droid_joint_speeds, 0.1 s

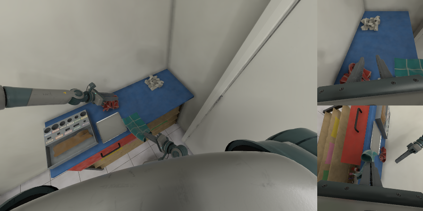R joints -30 5 -21 117 37 -31 52, 362 20 863, 65 63 -43, 43 16 89, 3. L joints 86 44 -133 93 -33 0 -64, 670 204 938, 42 -56 -71, -79 -61 1, 40. Torso joints 898. Base. Head -12 58. Camera 121 -13 1608, 52 -11 -85, -21 -98 0

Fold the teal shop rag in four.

[-0.26, -0.22, 0.07, 0.19, -0.40, -0.03, -0.05, 0.98, 0.00, 0.00, 0.00, 0.00, 0.00, 0.00, 0.00, 0.68, 0.000, 0.000, 0.000, 0.00, 0.00, 0.00]
